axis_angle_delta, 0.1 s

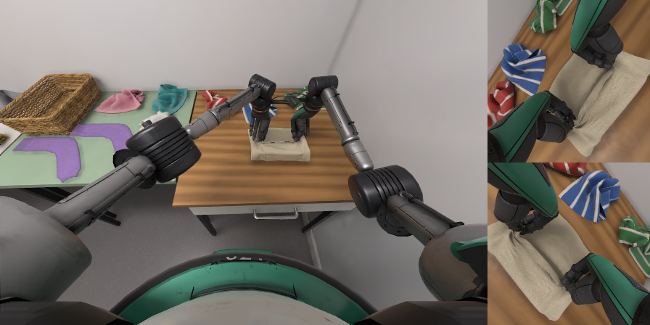R 555 -223 857, -49 -13 -86, 83 23 -51, 0, tips 15 53 119, 22 54 125, 4 56 125, -13 49 122, -28 51 109. L 551 -68 859, -45 15 -88, -84 28 47, 0, tips 15 -48 121, 22 -57 126, 3 -53 125, -13 -48 122, -27 -50 109. Base. Head 0 52. Camera 104 0 1346, 57 0 -82, 0 -100 0

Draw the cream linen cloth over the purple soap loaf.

right position: 0.0 0.0 -0.9; rotation: -0.52 -0.86 -0.04 0.4; thumb: 0.5 2.2 -1.4; index: -0.2 -2.2 -1.1; middle: 0.0 -1.2 -0.6; ring: 0.0 0.0 0.0; little: 0.0 0.0 0.0
left position: 0.0 0.0 -0.9; rotation: -0.36 -0.93 0.02 1.0; gripper: 0.0; thumb: 0.5 -2.9 -1.8; index: -0.3 2.5 -1.2; middle: 0.1 1.1 -0.6; ring: 0.0 0.0 0.0; little: 0.0 0.0 0.0
base: 0.0 0.0 0.0
